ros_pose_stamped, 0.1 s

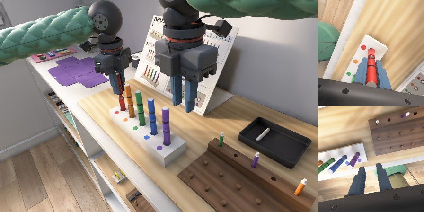R 563 82 211, 0 0 -100, -18 -98 0, 24. L 614 358 134, 0 0 -100, 99 11 0, 17. Camera 277 -103 435, 62 55 -56, 63 -78 -6
right_pose: {position: {x: 0.5634, y: 0.0817, z: 0.2106}, orientation: {x: -0.996, y: 0.091, z: 0.000, w: 0.001}}
right_gripper: {position: 0.0244}
left_pose: {position: {x: 0.6145, y: 0.3582, z: 0.1344}, orientation: {x: -0.669, y: -0.744, z: 0.000, w: 0.002}}
left_gripper: {position: 0.0166}

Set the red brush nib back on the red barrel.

right_pose: {position: {x: 0.5633, y: 0.0817, z: 0.2107}, orientation: {x: -0.996, y: 0.091, z: 0.000, w: 0.001}}
left_pose: {position: {x: 0.6148, y: 0.3578, z: 0.1284}, orientation: {x: -0.669, y: -0.744, z: 0.000, w: 0.001}}
left_gripper: {position: 0.0109}
